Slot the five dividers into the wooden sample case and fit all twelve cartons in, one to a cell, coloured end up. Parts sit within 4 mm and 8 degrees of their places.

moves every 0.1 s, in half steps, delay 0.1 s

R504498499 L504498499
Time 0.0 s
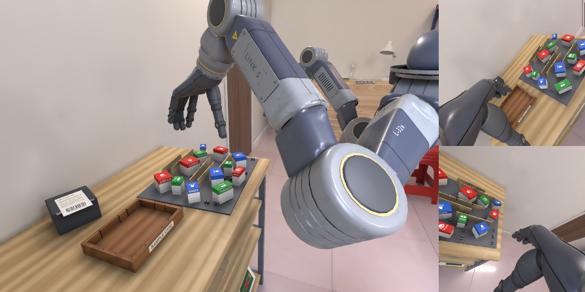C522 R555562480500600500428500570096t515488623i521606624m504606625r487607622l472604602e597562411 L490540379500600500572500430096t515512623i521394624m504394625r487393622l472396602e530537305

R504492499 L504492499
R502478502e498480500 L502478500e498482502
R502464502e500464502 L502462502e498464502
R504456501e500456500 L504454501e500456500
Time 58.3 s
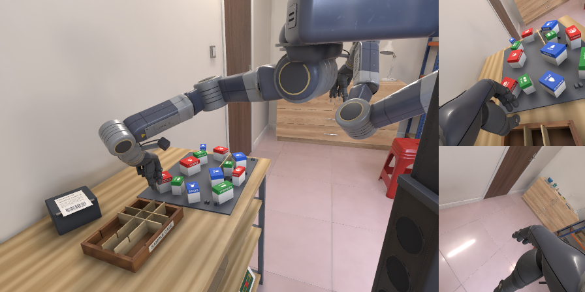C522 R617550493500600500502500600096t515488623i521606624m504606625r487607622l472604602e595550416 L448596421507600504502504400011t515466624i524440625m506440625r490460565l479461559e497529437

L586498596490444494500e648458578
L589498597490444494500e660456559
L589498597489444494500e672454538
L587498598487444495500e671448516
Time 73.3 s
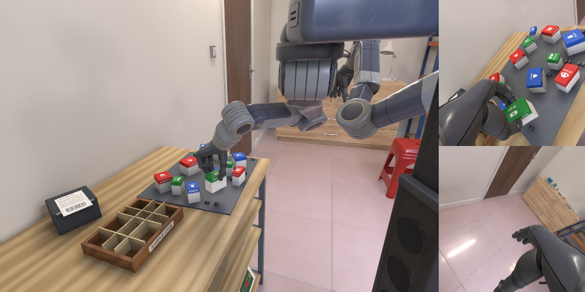C522 R617550493500600500502500600096t515488623i521606624m504606625r487607622l472604602e595550416 L491590421498600502569503428029t515476624i523432625m506432625r491460559l479460553e570552441

L405488429507480503500e356536495
L402496427507480503500r500499499l500499499e363526483
L404498427505478503500e376514476
L406498426505478503500e387502471
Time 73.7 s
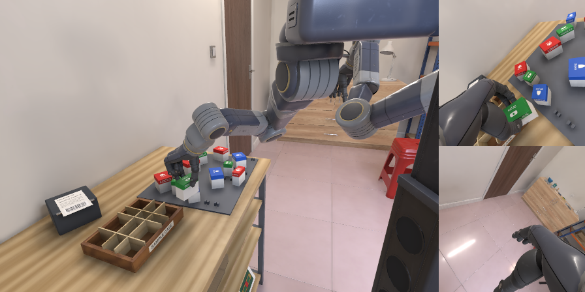C522 R616550493500600500502500600096t515488623i521606624m504606625r487607622l472604602e595550416 L469588406497600505579506440029t515476624i523432625m506432625r490459557l478459552e538560441

L404498427505478505500t500492498r500499499e394492466
L404500427505478505500e404488462
L407506432505480503500e416486461
L415512439505482503500e430484462
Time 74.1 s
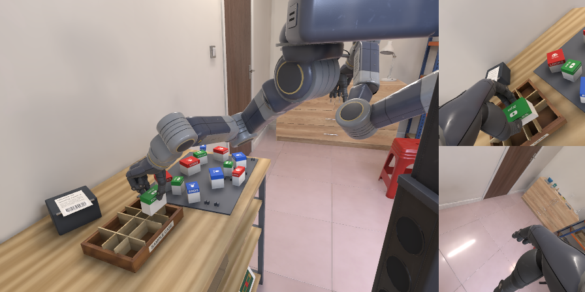C522 R617550493500600500502500600096t515488623i521606624m504606625r487607622l472604602e595550416 L448588390494599508588509453029t515476624i523432625m506432625r490458556l478458551e514559433

L441516454505486503500
L465518473503490503500
L485512489
hold
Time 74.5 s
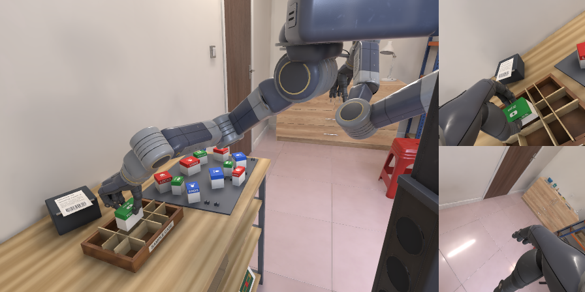C522 R616550493500600500502500600096t515488623i521606624m504606625r487607622l472604602e595550416 L436592382493599510592511461029t515476624i523432625m506432625r490458556l478458551e503557426

hold
hold
hold
L503500497500500502500
L504504499
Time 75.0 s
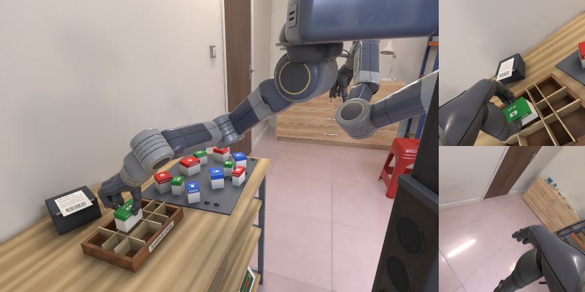C522 R617550493500600500502500600096t515488623i521606624m504606625r487607622l472604602e595550416 L436593382492599510592512462029t515476624i523432625m506432625r490458556l478458551e503558426

L503506497
L503508497
L505506493
L505504493
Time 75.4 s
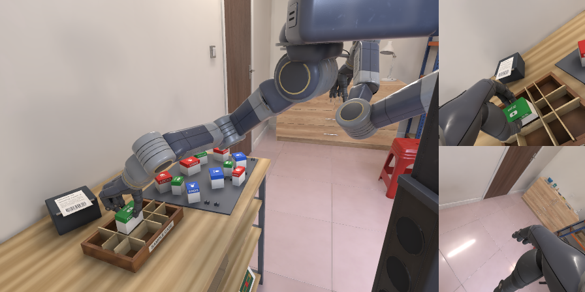C522 R617550493500600500502500600096t515488623i521606624m504606625r487607622l472604602e595550416 L437594382491599510592512462029t515476624i523432625m506432625r490458556l478458551e504558426

L501506496498500498500
L498506500493500495500
L497506505492500493500
L497508505492500493500
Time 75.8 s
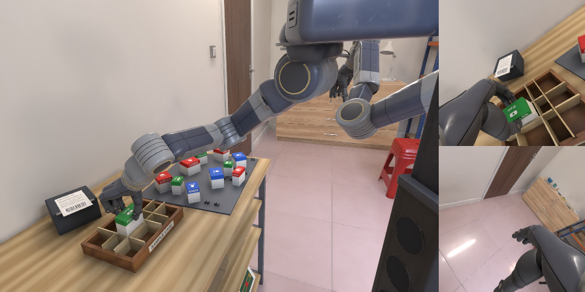C522 R617550493500600500502500600096t515488623i521606624m504606625r487607622l472604602e595550416 L436596382494600507592509461029t515476624i523432625m506432625r490458556l478458551e504559426

L498508502493500495500
L498508502493500495500
L499508504492500493500
L498508502
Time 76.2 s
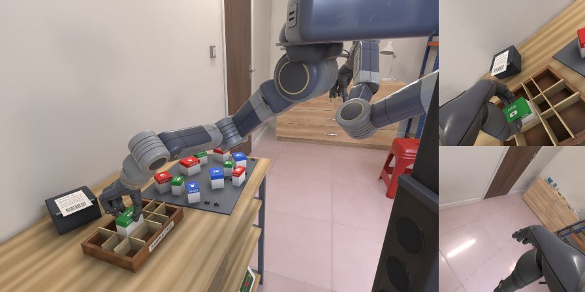C522 R617550493500600500502500600096t515488623i521606624m504606625r487607622l472604602e595550416 L436598382498600501592502461029t515476624i523432625m506432625r490458556l478458551e506560426

L500508500
L502510498
L503510497e500498502
L503510497
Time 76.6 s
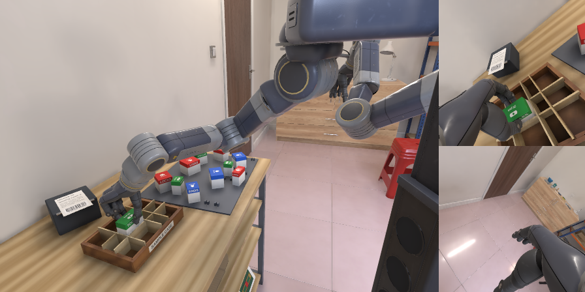C522 R617550493500600500502500600096t515488623i521606624m504606625r487607622l472604602e595550416 L436601383499600500592501461029t515476624i523432625m506432625r490458556l478458551e507561426

L502510500
L502510500
L502508498
L502506498
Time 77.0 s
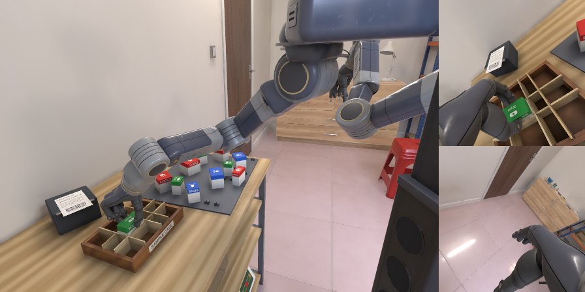C522 R617550493500600500502500600096t515488623i521606624m504606625r487607622l472604602e595550416 L436603383499600500592501461029t515476624i523432625m506432625r490458556l478458551e507561426

hold
hold
Lt500493499i500503500r500499499
Lt500497500i500501500m500501500
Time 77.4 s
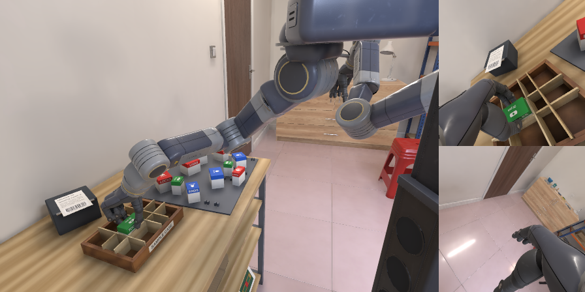C522 R617550493500600500502500600096t515488623i521606624m504606625r487607622l472604602e595550416 L436604383499600500592501461029t515476624i523432625m506432625r490458556l478458551e508561426

Lt500501500i500499500m500499500r500501500
Lt500502500i500498500m500498500r500501500
L502496498t500503500i500497500m500497500
L502492498t500499500i500500499m500501500
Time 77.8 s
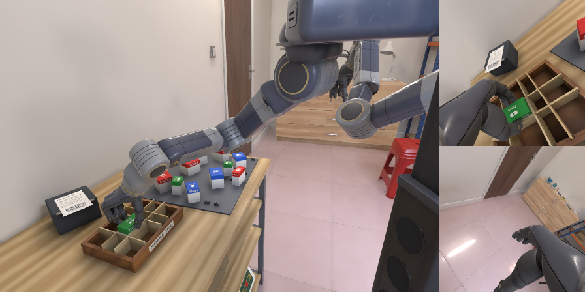C522 R617550493500600500502500600096t515488623i521606624m504606625r487607622l472604602e595550416 L436604383499600500592501461033t515478624i524430625m506430625r490458556l478458551e508561426

L502476500500502500500t500503500i500497500m500496500r500500502l500501501
L502462510500504500500t500511500i500488500m500488500r500501504l500500503
L508462547500514500500t500516500i500483500m500482500r499499505l500501503
L513470585500526500500r500501506l501502506e530490532
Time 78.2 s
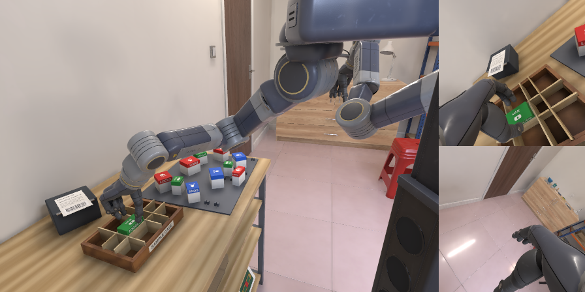C522 R616550493500600500502500600096t515488623i521606624m504606625r487607622l472604602e595550416 L436599385499600500591501459048t515485624i524422625m506422625r490459559l478459553e507560427

L515482607500530500500i500493500e539490539
L515492614500532498500r500502503l500500503e544496533
L515498614500532498500r500500502l500500502e545498527
L515498614502530500500r500500502e544496525
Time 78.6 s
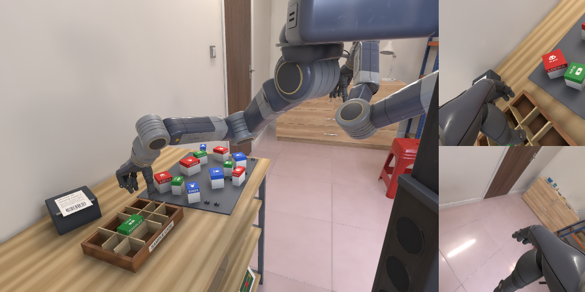C522 R617550493500600500502500600096t515488623i521606624m504606625r487607622l472604602e595550416 L439595409500600499579500438068t515494624i524412625m506412625r490460564l478460558e515559434

L517500613502530500500e540496522
L516500611500532500500e535494519
L515504607500530500500e528494514
L513508597502526500500e521496512
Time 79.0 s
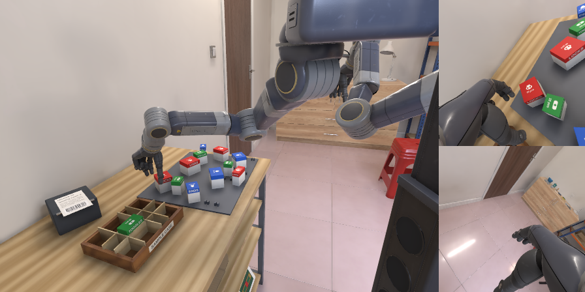C522 R617550493500600500502500600096t515488623i521606624m504606625r487607622l472604602e595550416 L442596434500600499562499422068t515495624i524412625m506412625r490460566l479461559e524558439

L509514570502520500500e513500505
L506516538500512502500e508502500
L503508514
L502502502
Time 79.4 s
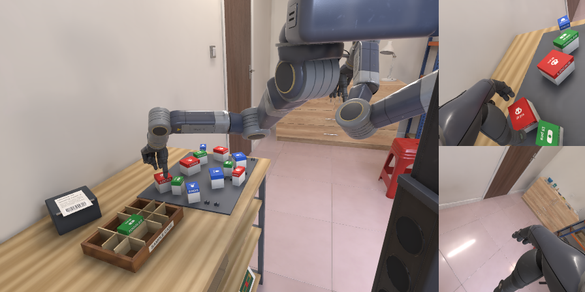C522 R616550493500600500502500600096t515488623i521606624m504606625r487607622l472604602e595550416 L443599448500600499552499414068t515495624i524412625m506412625r490460566l479461559e527557440

L502498498502500500500
hold
hold
L502510498
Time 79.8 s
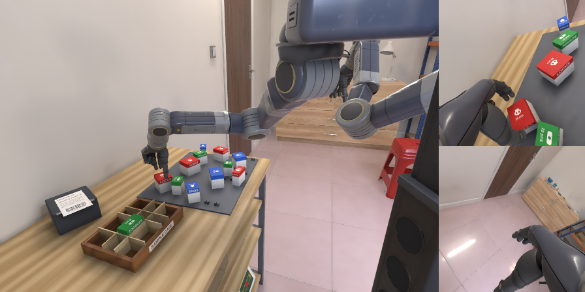C522 R617550493500600500502500600096t515488623i521606624m504606625r487607622l472604602e595550416 L443599448500600500552500414068t515495624i524412625m506412625r490460566l479461559e527557440

L503524495t500495500i500505500m500504500
L503526495m500505500
L502522498t500495500i500505500m500505500
L502512500t500495500i500505500m500505500
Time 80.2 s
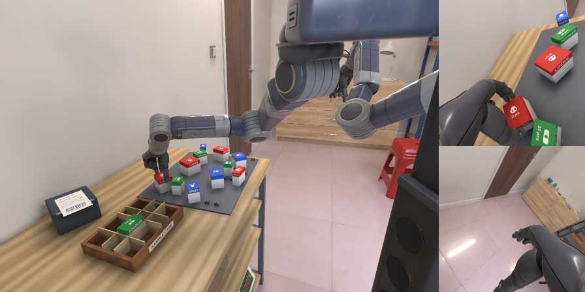C522 R617550493500600500502500600096t515488623i521606624m504606625r487607622l472604602e595550416 L444604448500600500552500414060t515491624i524416625m506416625r490460566l479461559e528559439

L502502498t500495500i500505500m500505500
Lt500501500i500505500m500505500
Lt500498500i500501500m500501500
Lt500492500i500502500m500501500r500500498l500500499
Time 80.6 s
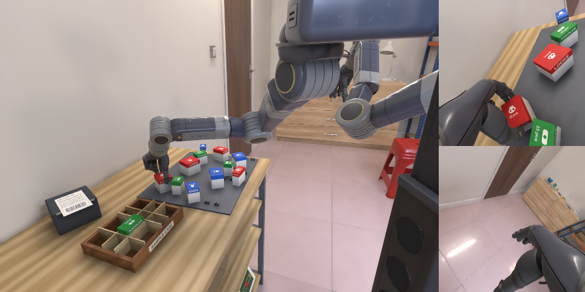C522 R617550493500600500502500600096t515488623i521606624m504606625r487607622l472604602e595550416 L444605448500600500552500414055t515490624i524420625m506420625r490460566l479461559e528560439

Lt501488500m500501500r500500497l501500497
Lt501490499i500503499m500503499
Lt501491499i499505500m500505499r500500497l501499497
Li499506500r500500497l501500498
L502494500l500500498
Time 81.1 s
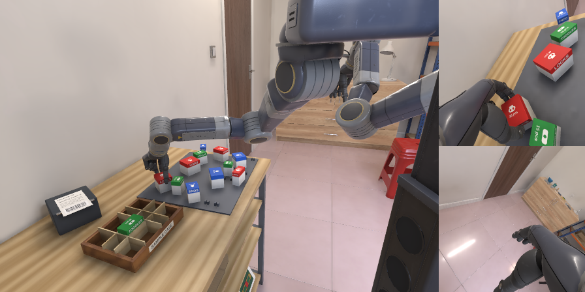C522 R617550493500600500502500600096t515488623i521606624m504606625r487607622l472604602e595550416 L444605448500600500552500414053t515487624i524419625m506419625r490460562l479461556e528560439

L502474498500496500500r500500497l500500498
L500450492500490500500
L493428467500476500500r500499497l500499498e496472519
L484420434500460500500e488468519
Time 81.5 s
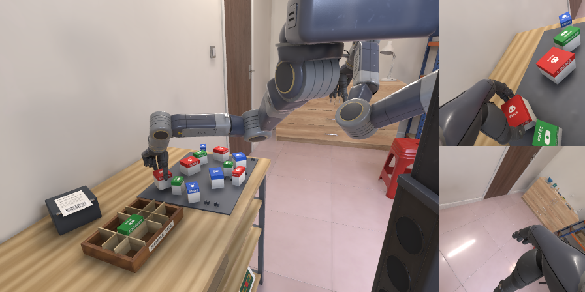C522 R616550493500600500502500600096t515488623i521606624m504606625r487607622l472604602e595550416 L443600447500600500555500416053t515487624i523420626m506419625r490460559l479460554e528558440

L475442405500452500500e477478507
L471472386500452500500t500491499r499499499l500499499e466490495
L468496382500454500500e463498488
L470512390500456500500e466504485
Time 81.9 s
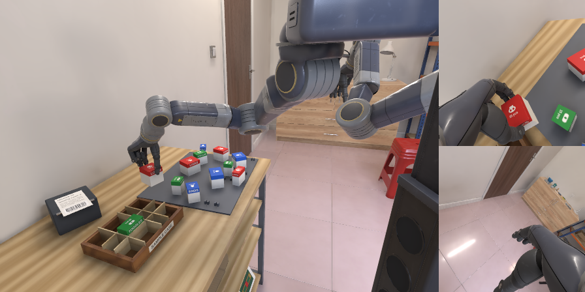C522 R617550493500600500502500600096t515488623i521606624m504606625r487607622l472604602e595550416 L438588428500600500579500439053t515488624i523420626m506419625r490459557l479459552e523554441

L481522422500468500500r500499499l500499499e481508486
L491526457498482500500
L499516484498492500500
hold
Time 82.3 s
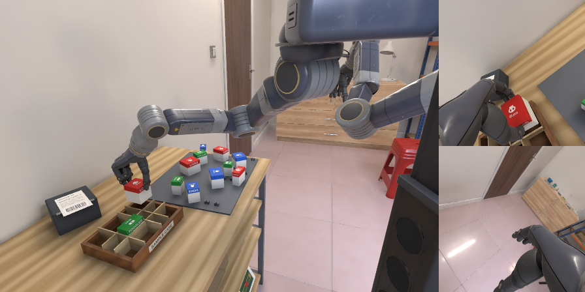C522 R616550493500600500502500600096t515488623i521606624m504606625r487607622l472604602e595550416 L433593411500600500592500460053t515488624i523420626m506419625r490458556l478458551e518555438

L502498500
hold
hold
L502500498502500502500
L503502497
